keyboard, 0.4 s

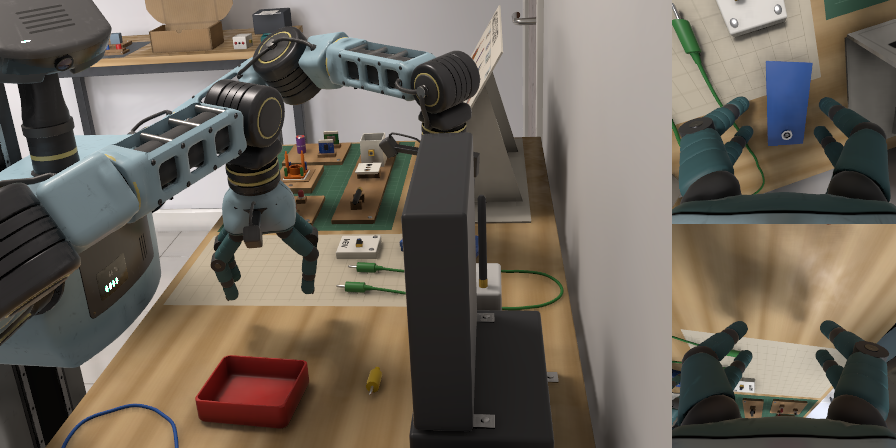R -119 445 909, 0 98 17, -100 0 -1, 75, tips 19 -46 131, 19 46 131, -19 46 131, -19 -46 131. L 111 473 1095, -3 98 19, 44 -15 88, 72, tips 19 44 131, 19 -44 131, -19 -45 131, -19 44 131. Base. Camera 517, -3 39 92, 100 9 0

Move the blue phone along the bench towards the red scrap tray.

L> r3 w5 k4 e1 l1 x1
